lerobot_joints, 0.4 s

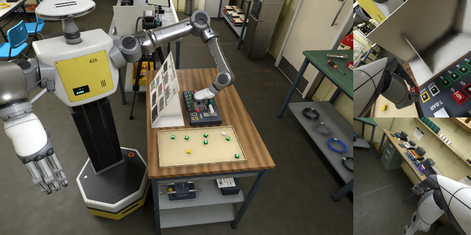R joints 80 66 -37 101 -107 99 -133, 606 -222 423, 0 0 -100, 100 0 0, 104, tips 9 -10 133, 25 112 135, 7 113 135, -11 113 131. L joints 62 101 -99 97 -41 74 47, 370 475 116, -1 -3 -100, 48 88 -3, 5, tips 16 -35 134, 17 -64 135, 7 -49 68, -12 -47 60. Torso joints 784. Base. Camera 1033 -152 899, -59 43 -69, 57 82 3
{"right_j1.pos": 79.6, "right_j2.pos": 65.7, "right_j3.pos": -36.8, "right_j4.pos": 101.3, "right_j5.pos": -106.6, "right_j6.pos": 98.6, "right_j7.pos": -133.0, "right_grip.pos": 100, "right_thumb_x.pos": 8.8, "right_thumb_y.pos": -10.0, "right_thumb_z.pos": 133.1, "right_index_x.pos": 24.9, "right_index_y.pos": 112.2, "right_index_z.pos": 134.9, "right_middle_x.pos": 6.5, "right_middle_y.pos": 112.7, "right_middle_z.pos": 135.3, "right_ring_x.pos": -11.4, "right_ring_y.pos": 113.1, "right_ring_z.pos": 131.3, "left_j1.pos": 62.4, "left_j2.pos": 101.1, "left_j3.pos": -98.9, "left_j4.pos": 97.4, "left_j5.pos": -41.2, "left_j6.pos": 73.5, "left_j7.pos": 47.1, "left_grip.pos": 5, "left_thumb_x.pos": 16.0, "left_thumb_y.pos": -35.1, "left_thumb_z.pos": 133.8, "left_index_x.pos": 17.5, "left_index_y.pos": -64.3, "left_index_z.pos": 135.3, "left_middle_x.pos": 7.3, "left_middle_y.pos": -48.7, "left_middle_z.pos": 67.8, "left_ring_x.pos": -11.5, "left_ring_y.pos": -46.8, "left_ring_z.pos": 60.3, "t1.pos": 783.9, "forward.pos": 0.0, "left.pos": 0.0, "turn_left.pos": 0.0}

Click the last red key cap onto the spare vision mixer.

{"right_j1.pos": 79.6, "right_j2.pos": 65.6, "right_j3.pos": -36.9, "right_j4.pos": 101.2, "right_j5.pos": -106.7, "right_j6.pos": 98.6, "right_j7.pos": -133.0, "right_grip.pos": 100, "right_thumb_x.pos": 8.8, "right_thumb_y.pos": -9.9, "right_thumb_z.pos": 133.1, "right_index_x.pos": 24.9, "right_index_y.pos": 112.2, "right_index_z.pos": 134.9, "right_middle_x.pos": 6.5, "right_middle_y.pos": 112.7, "right_middle_z.pos": 135.4, "right_ring_x.pos": -11.4, "right_ring_y.pos": 113.0, "right_ring_z.pos": 131.4, "left_j1.pos": 55.5, "left_j2.pos": 107.0, "left_j3.pos": -101.7, "left_j4.pos": 93.3, "left_j5.pos": -38.7, "left_j6.pos": 75.1, "left_j7.pos": 34.2, "left_grip.pos": 0, "left_thumb_x.pos": 21.1, "left_thumb_y.pos": -71.1, "left_thumb_z.pos": 117.8, "left_index_x.pos": 23.9, "left_index_y.pos": -29.2, "left_index_z.pos": 116.2, "left_middle_x.pos": 7.2, "left_middle_y.pos": -48.7, "left_middle_z.pos": 67.7, "left_ring_x.pos": -11.6, "left_ring_y.pos": -46.8, "left_ring_z.pos": 60.4, "t1.pos": 783.9, "forward.pos": 0.0, "left.pos": 0.1, "turn_left.pos": 0.0}
